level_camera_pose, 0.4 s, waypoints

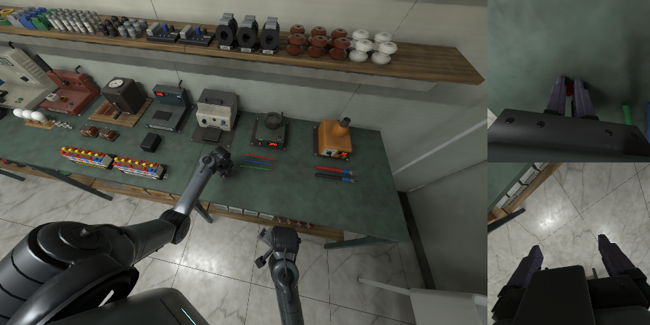R 116 726 46, 0 100 0, 80 0 -60, 94. L -106 854 418, 0 100 0, 67 0 74, 15. Base. Camera 1748, 0 86 51, 100 0 0
R529682262500600500580500440094 L474714355500600500567500574015 B500500500

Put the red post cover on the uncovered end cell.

L472707355500600500565500576000
